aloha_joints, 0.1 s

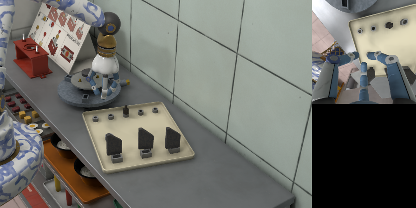R joints -41 32 -58 108 32 63 37, 468 -15 143, -8 4 -100, 38 -92 -7, 23, tips 0 -22 145, 16 9 144, -16 9 144. Torso joints 527. Base. Camera -466 -1195 1040, 60 60 -53, 72 -69 4
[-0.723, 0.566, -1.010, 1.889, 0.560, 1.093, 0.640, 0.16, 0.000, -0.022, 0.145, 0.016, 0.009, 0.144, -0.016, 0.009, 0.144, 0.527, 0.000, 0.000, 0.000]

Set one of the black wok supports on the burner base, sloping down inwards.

[-0.639, 0.589, -1.084, 1.936, 0.568, 1.113, 0.754, 0.25, 0.000, -0.025, 0.147, 0.022, 0.013, 0.147, -0.022, 0.013, 0.147, 0.527, 0.000, 0.000, 0.000]
